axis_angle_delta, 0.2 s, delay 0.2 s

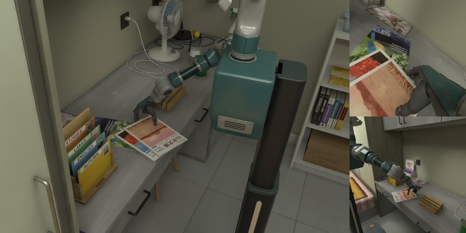R 468 -342 781, -12 9 -99, 97 -19 -13, 87, tips 15 -5 124, 23 98 125, 6 97 125, -10 40 66, -22 39 60. Base. Camera -4 965 1808, 20 -79 -58, -96 -28 6

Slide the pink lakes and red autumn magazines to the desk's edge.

position: 0.0 0.0 2.8; rotation: 0.31 0.91 0.26 0.4; gripper: 8.7; thumb: 0.0 -0.1 0.0; index: 0.1 0.0 0.0; middle: 0.0 0.2 0.0; ring: 0.0 0.0 -0.1; little: 0.0 0.0 0.0
base: 0.0 0.0 0.0
